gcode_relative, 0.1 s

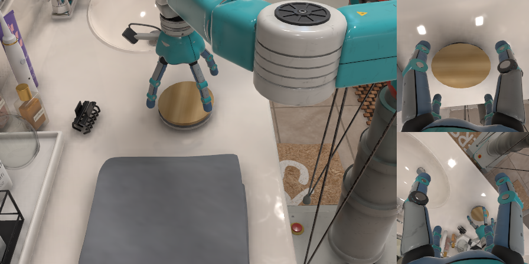R 402 -125 278, 0 0 -100, 0 100 0, 126, tips 0 -73 123, 72 0 123, 0 72 123, -72 0 123. L 493 112 58, 0 -1 -100, 60 -80 1, 126, tips 0 73 123, 73 0 123, 0 -73 123, -73 0 123. Camera 444 783 595, 3 -71 -70, -100 0 -4

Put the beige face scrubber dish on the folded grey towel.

T2 G91 G1 X-1.0 Y1.7 Z-6.0
